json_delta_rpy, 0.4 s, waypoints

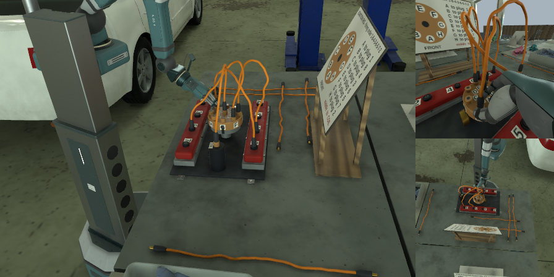R 161 -484 988, 53 -32 -78, -53 -85 -1, 16, tips 15 25 124, 15 68 125, 6 44 78. Base. Camera -903 -1203 1660, 68 49 -55, 54 -84 -7

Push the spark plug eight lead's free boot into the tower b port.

{"arm": {"position": {"x": -2.5, "y": 22.2, "z": 30.0}, "rotation": {"roll": 0.0, "pitch": -0.2, "yaw": -0.1}, "grip": 0.17, "thumb": {"thumb_x": 0.0, "thumb_y": -0.2, "thumb_z": 0.6}, "index": {"index_x": 0.0, "index_y": -0.1, "index_z": 0.0}, "middle": {"middle_x": 0.0, "middle_y": 0.1, "middle_z": -0.8}}}
